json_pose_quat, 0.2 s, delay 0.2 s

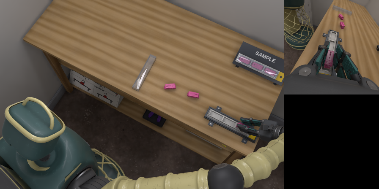R 736 -475 71, -19 80 -57, 97 23 0, 22. Camera 123 -471 1567, 26 27 -93, 67 -74 -3
{"arm": {"position": [0.736, -0.475, 0.071], "rotation": [0.364, -0.549, -0.694, -0.291], "gripper": 0.022}}

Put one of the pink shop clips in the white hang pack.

{"arm": {"position": [0.736, -0.476, 0.056], "gripper": 0.000}}
